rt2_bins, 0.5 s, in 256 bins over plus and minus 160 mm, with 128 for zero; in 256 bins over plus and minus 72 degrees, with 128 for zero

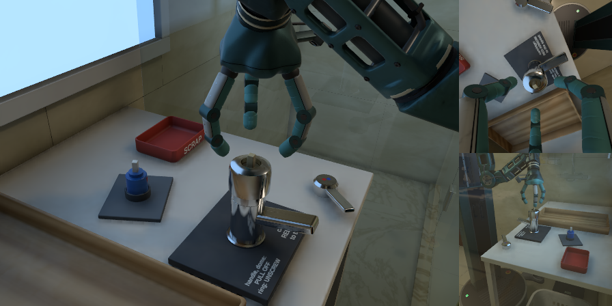R 337 119 183, 0 0 -100, -80 60 0, 73, tips 0 -44 152, 39 22 153, -39 22 153. Base. Camera -2 442 434, 66 -55 -51, -63 -78 4

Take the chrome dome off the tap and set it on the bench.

0 128 128 113 128 128 129 130 128 128 128 128 128 128 128 128 128 128 128 128
